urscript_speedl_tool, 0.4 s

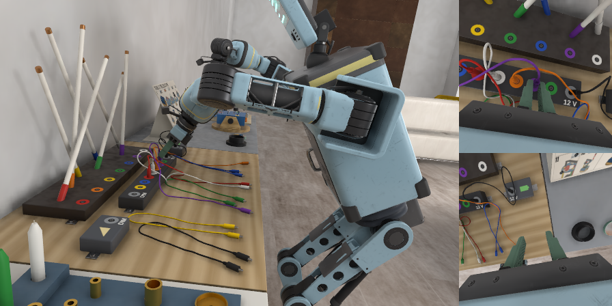R -56 172 1456, -10 100 0, 6 1 100, 42. L -204 343 1136, -56 83 3, 6 1 100, 12. Base. Camera 421, 2 27 96, 100 -9 0

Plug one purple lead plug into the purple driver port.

speedl(in_tool([0.000, 0.000, 0.000, 0.00, 0.00, 0.00]), a=5) # right
rq_move(159) # right
speedl(in_tool([0.000, 0.001, 0.000, 0.00, 0.00, 0.00]), a=5) # left
rq_move(254) # left
set_base([0.000, 0.000, 0.000])
